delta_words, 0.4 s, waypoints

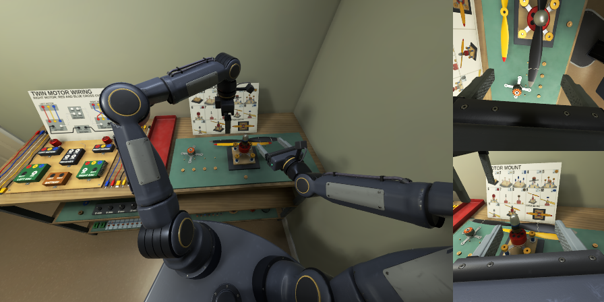R 174 456 395, -31 26 91, 95 0 32, 85. L 1 436 509, 0 100 0, 7 0 -100, 110. Base. Head 20 52. Camera 716, 0 79 62, 100 0 0

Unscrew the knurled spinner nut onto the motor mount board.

R left 25 down 54 away 14 L right 26 down 1 near 3 cw 26 close 40 E499500
